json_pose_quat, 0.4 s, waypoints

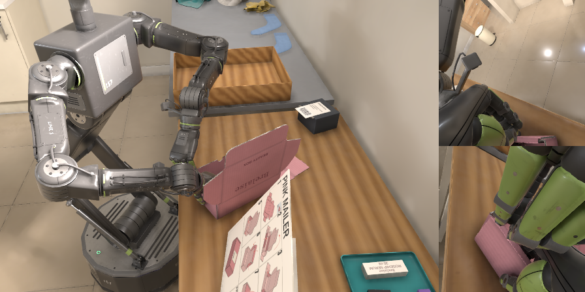R 486 -170 807, 0 4 -100, 16 99 4, 4, tips 18 37 124, 21 59 126, 4 53 123, -11 45 115, -21 43 103. L 424 -155 893, 18 8 -98, 11 99 10, 0, tips 12 -43 121, 22 -49 125, 4 -51 126, -12 -51 122, -27 -53 109. Base. Camera 855 -857 1639, -33 71 -62, 92 39 -3
{"right": {"position": [0.486, -0.170, 0.807], "rotation": [0.001, -0.079, -0.997, -0.018], "gripper": 0.004, "thumb": [0.018, 0.037, 0.124], "index": [0.021, 0.059, 0.126], "middle": [0.004, 0.053, 0.123], "ring": [-0.011, 0.045, 0.115], "little": [-0.021, 0.043, 0.103]}, "left": {"position": [0.424, -0.155, 0.893], "rotation": [0.087, 0.061, 0.993, 0.047], "gripper": 0.000, "thumb": [0.012, -0.043, 0.121], "index": [0.022, -0.049, 0.125], "middle": [0.004, -0.051, 0.126], "ring": [-0.012, -0.051, 0.122], "little": [-0.027, -0.053, 0.109]}, "base": [0.000, 0.000, 0.000]}

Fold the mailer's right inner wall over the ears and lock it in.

{"right": {"position": [0.487, -0.170, 0.807], "rotation": [-0.001, -0.065, -0.998, -0.021], "gripper": 0.000, "thumb": [0.015, 0.059, 0.115], "index": [0.021, 0.048, 0.122], "middle": [0.005, 0.043, 0.117], "ring": [-0.009, 0.035, 0.107], "little": [-0.021, 0.043, 0.102]}, "left": {"position": [0.427, -0.155, 0.893], "rotation": [0.087, 0.057, 0.993, 0.047], "index": [0.022, -0.047, 0.124], "middle": [0.004, -0.049, 0.124], "ring": [-0.012, -0.052, 0.122]}}
